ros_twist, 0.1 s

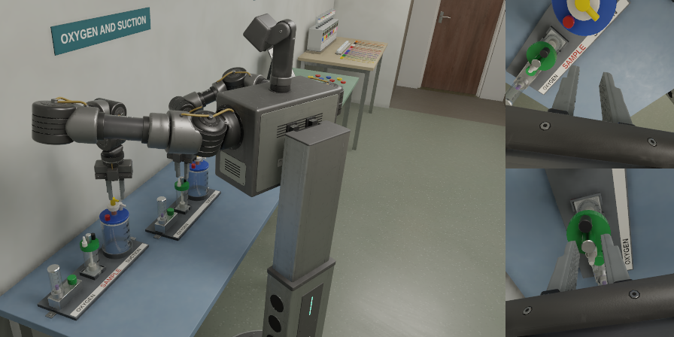R 513 45 178, 0 0 -100, -89 -46 0, 27. L 360 400 282, 0 0 -100, -54 -84 0, 25. Base. Camera -844 939 1052, 65 -61 -46, -67 -74 6

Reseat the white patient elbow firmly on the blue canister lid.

right_twist: {linear: {x: -0.033, y: -0.084, z: 0.140}, angular: {x: 0.00, y: 0.00, z: 0.00}}
right_gripper: {position: 0.031}
left_twist: {linear: {x: 0.000, y: 0.000, z: 0.000}, angular: {x: 0.00, y: 0.00, z: 0.00}}
left_gripper: {position: 0.025}
cmd_vel: {linear: {x: 0.000, y: 0.000}, angular: {z: 0.00}}
